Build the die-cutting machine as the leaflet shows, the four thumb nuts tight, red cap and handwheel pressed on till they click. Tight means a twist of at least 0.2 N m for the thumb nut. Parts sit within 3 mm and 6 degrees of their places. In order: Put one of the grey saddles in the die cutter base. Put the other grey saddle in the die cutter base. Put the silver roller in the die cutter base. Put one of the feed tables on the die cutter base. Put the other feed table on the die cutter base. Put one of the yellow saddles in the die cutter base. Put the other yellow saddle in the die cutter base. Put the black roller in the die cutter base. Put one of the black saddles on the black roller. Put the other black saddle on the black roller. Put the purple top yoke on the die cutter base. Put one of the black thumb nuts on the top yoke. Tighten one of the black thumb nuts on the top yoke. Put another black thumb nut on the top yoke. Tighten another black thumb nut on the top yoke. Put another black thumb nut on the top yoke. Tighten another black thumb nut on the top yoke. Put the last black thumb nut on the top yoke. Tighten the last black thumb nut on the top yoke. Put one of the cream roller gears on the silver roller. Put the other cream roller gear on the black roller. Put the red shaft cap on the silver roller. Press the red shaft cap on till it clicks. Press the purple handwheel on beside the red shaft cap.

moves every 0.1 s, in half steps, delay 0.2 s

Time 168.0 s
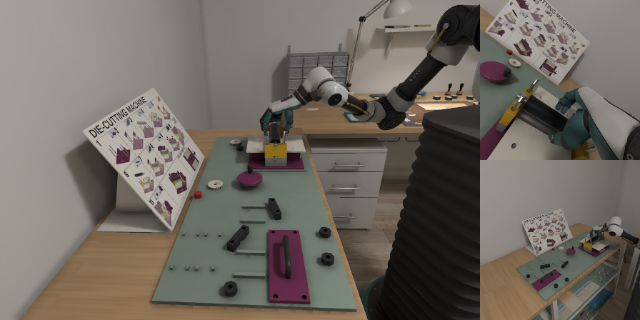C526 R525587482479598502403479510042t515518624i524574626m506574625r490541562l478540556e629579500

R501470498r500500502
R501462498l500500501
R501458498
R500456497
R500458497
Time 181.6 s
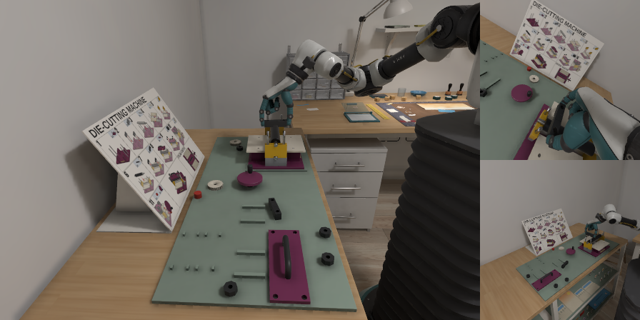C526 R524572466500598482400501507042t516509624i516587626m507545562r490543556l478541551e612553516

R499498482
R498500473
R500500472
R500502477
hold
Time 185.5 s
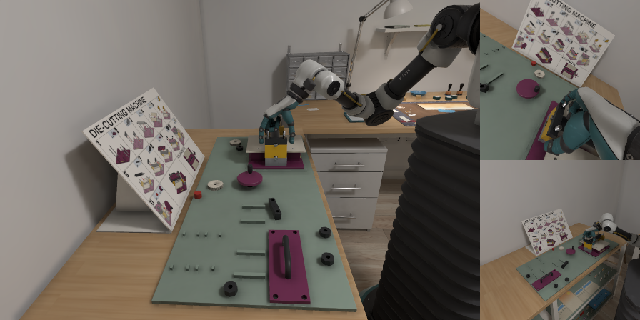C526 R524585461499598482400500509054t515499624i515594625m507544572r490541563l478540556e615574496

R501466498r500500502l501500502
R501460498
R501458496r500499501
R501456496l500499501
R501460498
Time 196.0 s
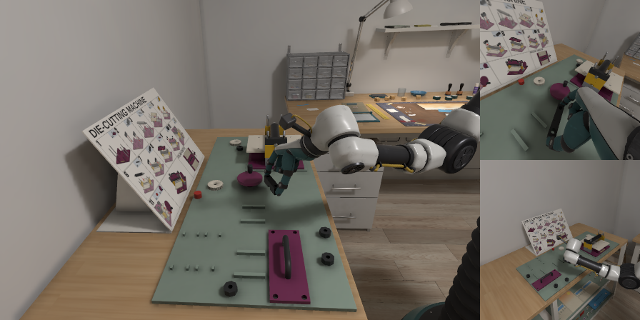C526 R515590411460590486467500594043t515507624i515585625m507543564r490540558l479541553e618573412

R491446562500464500500
R493446563500464503500t503532495m500501500r500502499
R494448565499464502500
R494448565500462500500
R496454563500462500500
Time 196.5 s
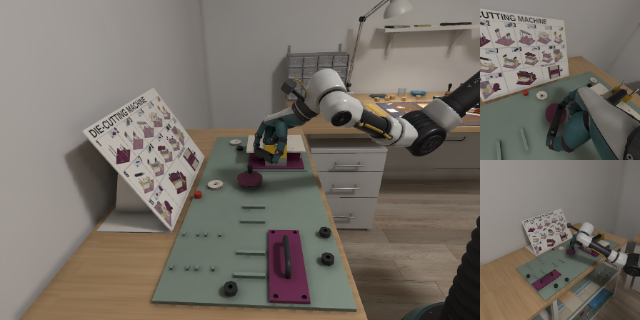C526 R512577428466590473438500578043t515507625i515585625m507545563r490542556l478542551e615569438

R497464562500464500500
R500474561500464500500
R501484562500464500500
R503490564499462502500
R503494567497464500500
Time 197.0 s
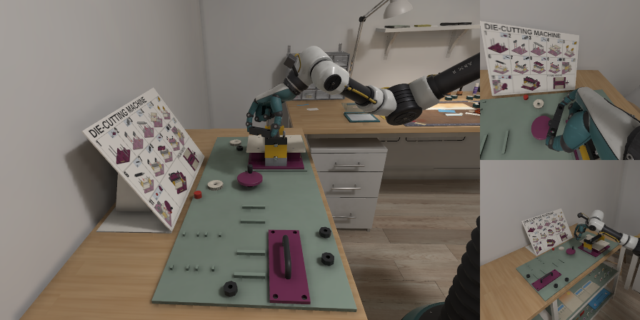C526 R511568444478591464415500553043t516507625i515585625m507545563r490543556l478542551e618555466

R507494575497464500500
R510494583500464500500
R516494592500466500500
R522496597499472502500
R528496599499480502500
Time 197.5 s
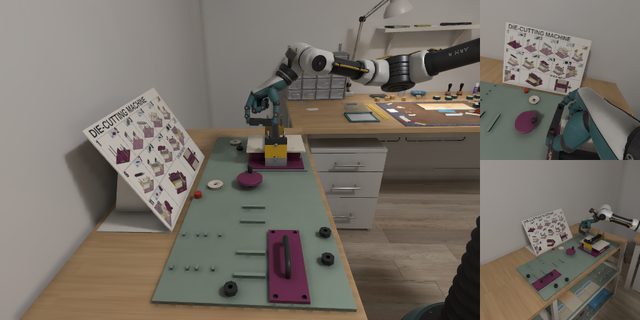C526 R512567464491590458402500521043t516507625i515585625m507545563r490543556l478542551e622536483

R534496599500488500500
R538496597
R540496597
R543498591
R542500582
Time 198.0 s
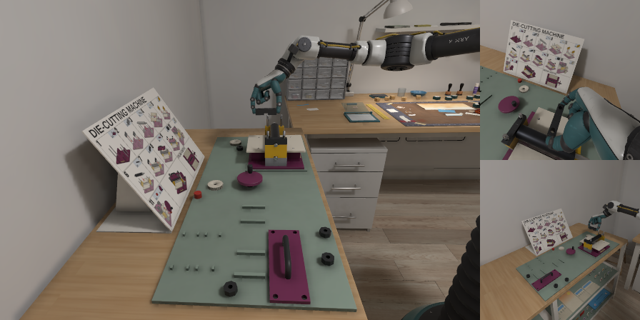C526 R519567491496590457400500508043t516507625i515585625m507545563r490543556l478542551e624524488

R535506564
R524514540
R516516518
R510512500
R508504496
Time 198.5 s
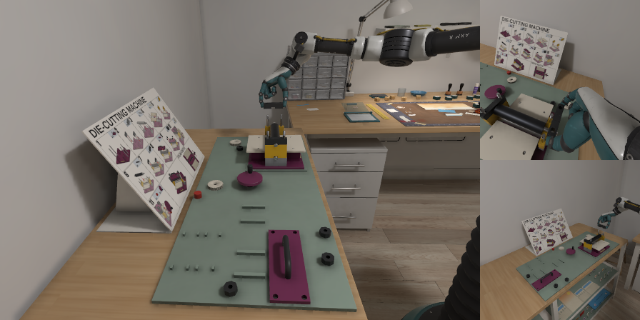C526 R527570509496590456400500508043t516507624i515585625m507545563r490543556l478542551e621524486

hold
hold
hold
hold
hold
hold
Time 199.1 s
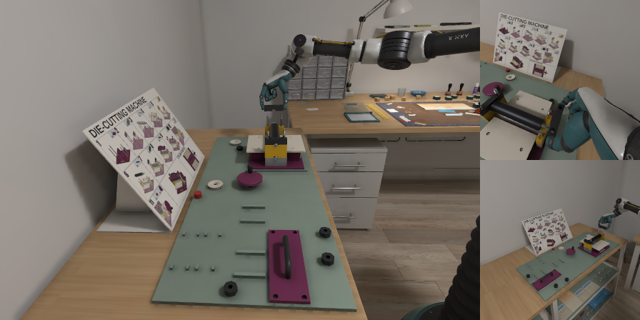C526 R527572510497590457400500508043t516507625i515585625m507545563r490543556l478542551e620524486

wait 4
R506496487
R505498478
R504498473500500503500
R504498470
R506500477500500500500
R506500487
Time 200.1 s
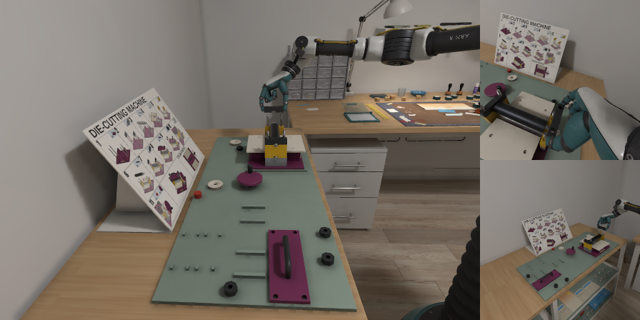C526 R526572506496590457400499508043t516507624i515585625m507545563r490543556l478542551e625521489

R505500494
R507500495
R507504495
R505506497
R507506495
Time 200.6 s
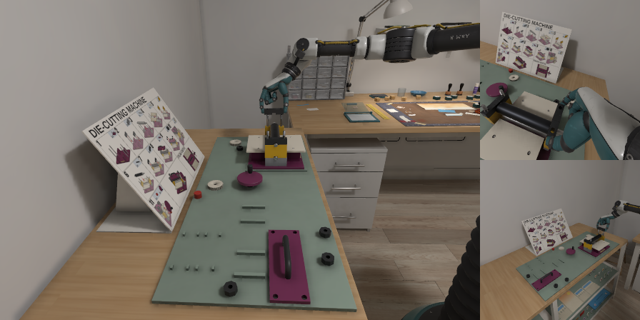C526 R526574504496590457400500508043t516507624i515585625m507545563r490543556l478542551e625522490

R507506495
hold
hold
R505502494
R505498494
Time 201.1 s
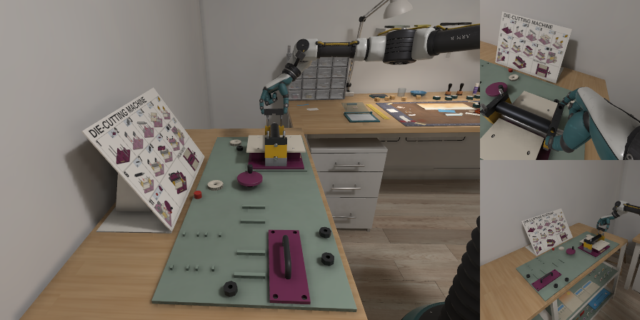C526 R526574505496590457400499508043t517507624i516585625m507545563r490543556l478542551e625523489

R507492495t500531496
R507486495
R505482497
R505484497
R507490495
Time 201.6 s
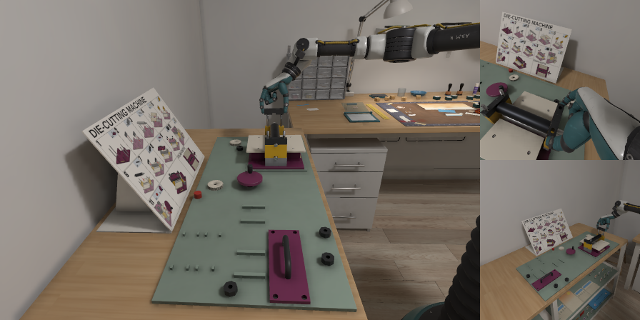C526 R526572505496590457400500508043t515507625i515585625m507545563r490543556l478542551e625521490

hold
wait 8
R507496495
R508498493t503532495
R508502493
R508504493502502501500
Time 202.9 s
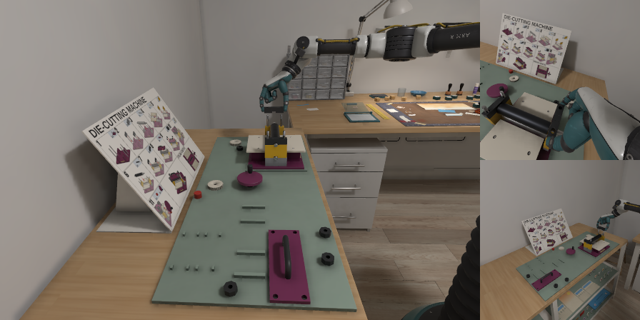C526 R526572504496590457400500508043t515507625i515585625m507545563r490543556l478542551e626520490

R508506493
R509506495
R507506495
R505504497
hold
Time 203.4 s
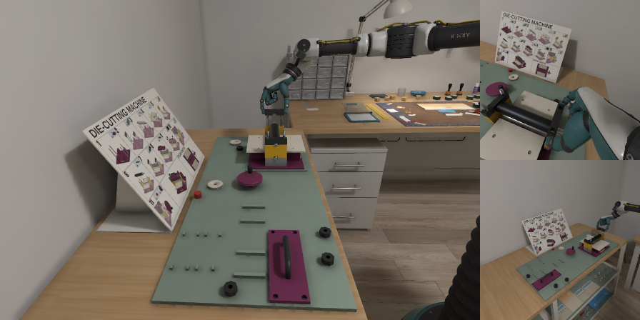C526 R527574504496590458400500509043t516507624i515585625m507545563r490543556l478542551e627519491

R507496495
hold
hold
hold
hold
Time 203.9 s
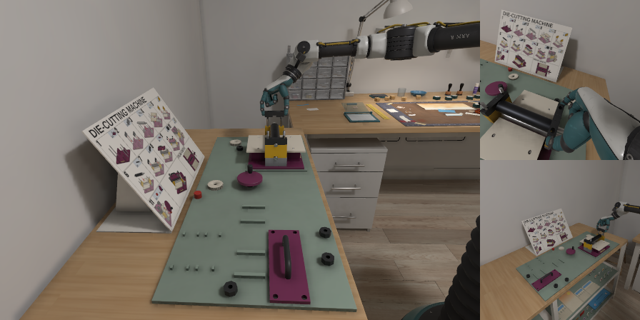C526 R527575504496590457400500509043t516507624i515585625m507545563r490543556l478542551e626520491

R505504497
R507514495
R507526495
R505532497
R505534494
R504522495
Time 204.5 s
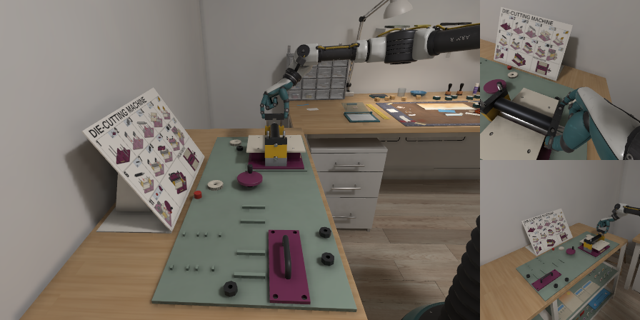C526 R527581504496590457400500509043t517507624i515585625m507545563r490543556l478542551e626525489

R505510497
R507504495
hold
hold
hold
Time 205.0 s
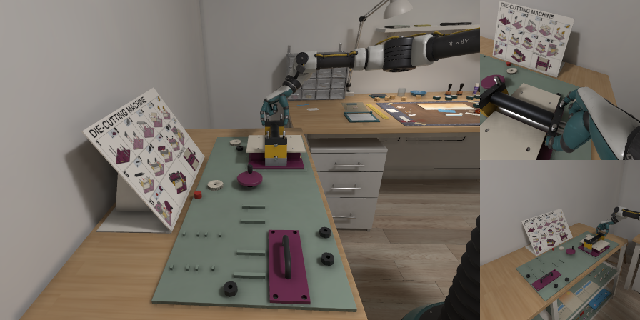C526 R527585504496590457400500509044t516506624i515586625m507545563r490543556l478542551e625528488

hold
Rt501516499i501484499
Rt500501500i500500501
Rt500498500i500502500
Rt500496500i500504500
Rt500494500i500506500m500499503r500499502l500499501
Ri500506500m500499507r500497503l501497503
Rt499498500i500503500m500498507r500498506l501498505
Rm500500506r500499504
R505492497m500500504l500500502
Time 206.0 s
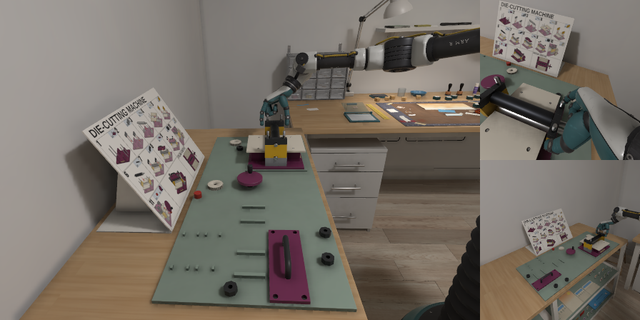C526 R527585504496590457400500509054t516500624i515594626m507544568r490541558l479540553e625528488

R505488497m500500503r500500502l500500503
R505480497
R507472495r500500502l500500503
R507464495r500500502
R505458497r500500502
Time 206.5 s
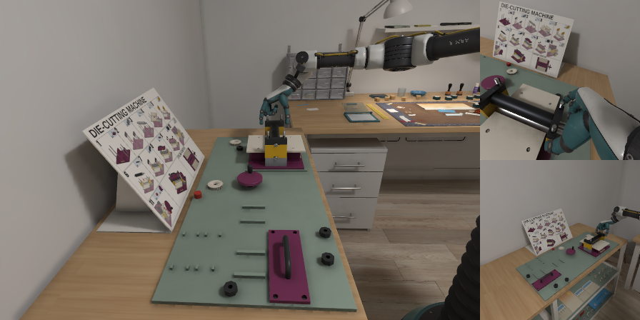C526 R527583504496590458400500509053t515500624i515594626m507543574r490540563l479539558e626526489

R505458497r500500502
R507460495
R507464495
R507472495
R507484495m500500501
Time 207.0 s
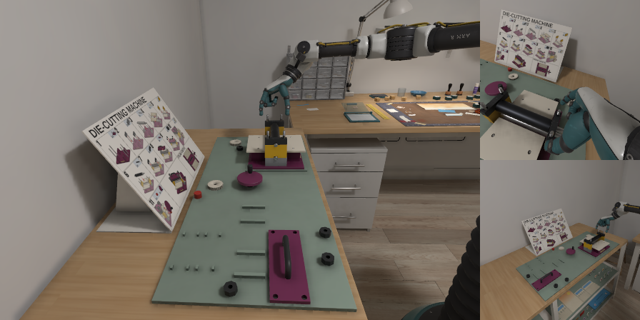C526 R527573504496590458400500509053t515500624i515594626m507543574r490540566l478539559e627517491

hold
hold
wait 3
Rt500497500i502503500m499501511
Rt500493500i505508500m498515535
Rt500490499i506509499m499537546
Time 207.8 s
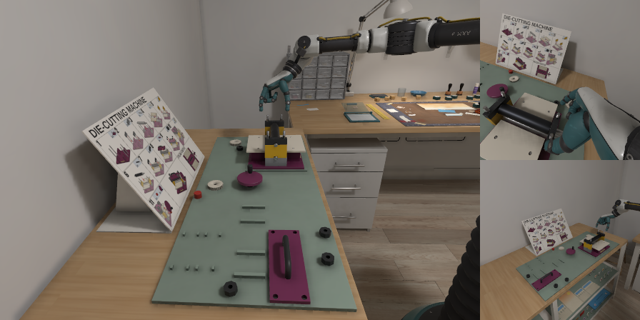C526 R527571504496590457400500509054t515500624i515594626m506543575r490540566l478539559e627516491

Rt500491498i506508498m501557535
Rt500495499m502545515
Rm501527502
Ri501504499
hold
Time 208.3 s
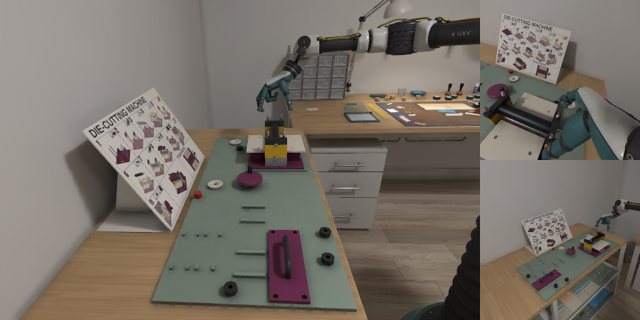C526 R527571504496590457400500509096t515488623i523602626m506600626r490540566l478539559e627516491

R505492491t500511501i501490500m500489499
R503490484t500516502
R494490467t500514501i500489500m500489500
R485490442t500511500i500490500m500488501
R477492420t500510500i500489500m500488501
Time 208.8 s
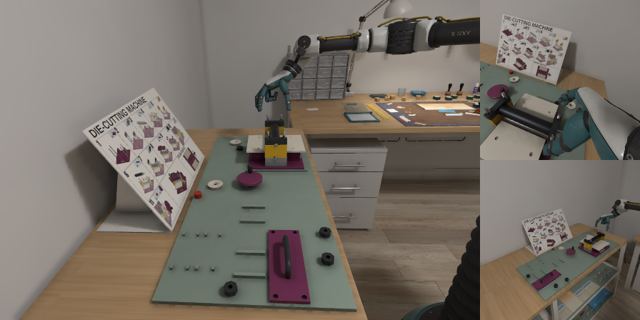C526 R526571502496590458400500509079t515500625i524593626m506595625r490540566l478539559e627515492

R474494405t500511500i500490500m500488500
R470496397t500510500i500489500m500488500
R469496395t500509500i500488500m500487500
R469496395t500509500i500489500m500489500
R470496397t500509500
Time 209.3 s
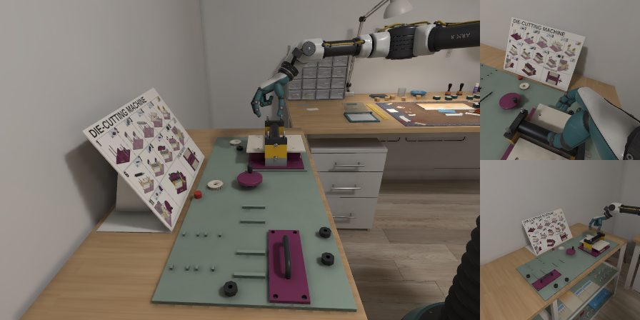C526 R519570480496590458400500509045t515516625i524576626m506576626r490540566l478539559e625527488

R473496393t500503499i500496499m500497499
R477496394503500500500t501512497i499493498m500493497r500500498l501500498
R480496394506500499500t500502500i499500500m500499500r500500501l501500500
R482496391508500499500i500502501r500500501l500500501
R487496392510500500500m500503501
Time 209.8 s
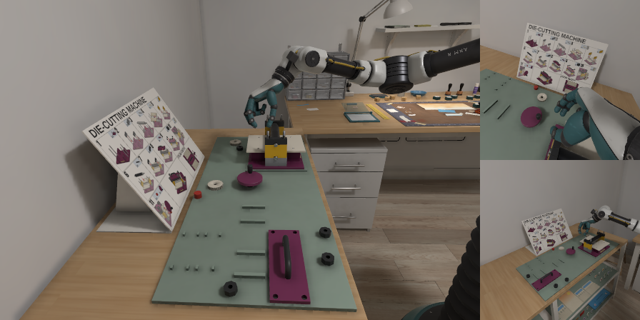C526 R511570452496591458400500509020t515529623i523564624m506564624r490540565l479539558e615547471

R491496393513500500500
R495496391514500498500
R500496392514500498500
R504498390516500500500
R506504390516498500500
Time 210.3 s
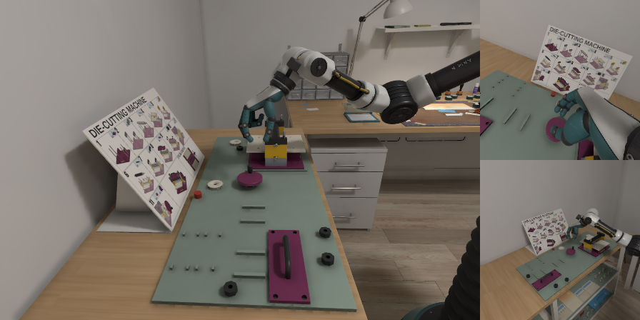C526 R508570423497595468400500509025t515527625i524567626m506567625r490540566l478539560e606558442

R511510391516498500500
R513516395516500500500
R516522394514500498500
R518526394514500498500
R520528395514500498500
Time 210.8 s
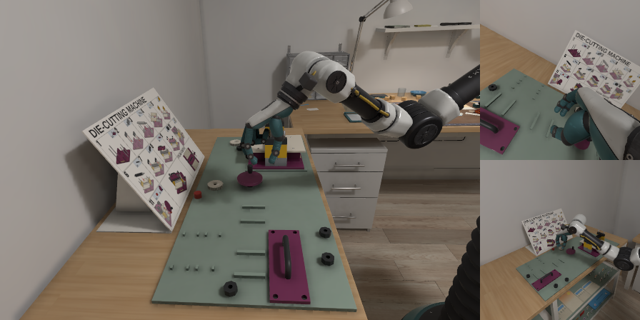C526 R510573395498598481400499509025t515527625i524567626m506567625r490540566l478539560e606562412

R523530395516500500500
R523528401516498500500
R524532404514498498500
R521534417511500499500
R517536437508500499500
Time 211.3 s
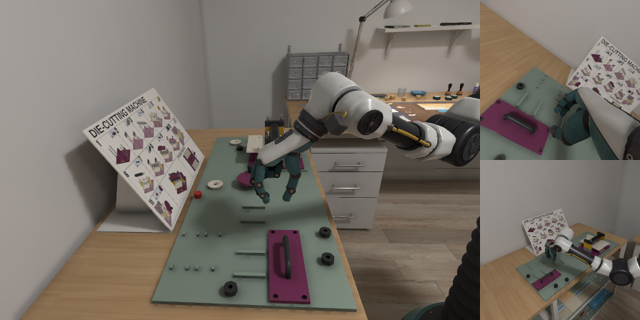C526 R515582369499600495400500508025t515527625i524567626m506567625r490540566l478539560e613560389

R510530462
R507522482502500501500
R504512495
hold
R503498500
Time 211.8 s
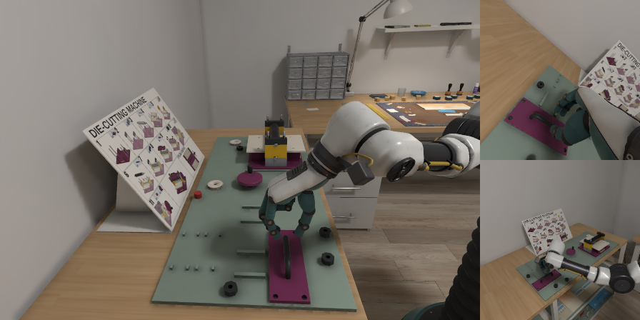C526 R518590357500600500400500508025t515527625i524567626m506567625r490540566l478539560e616560383

hold
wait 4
R503502500
R503512500
R503524500
R503532500
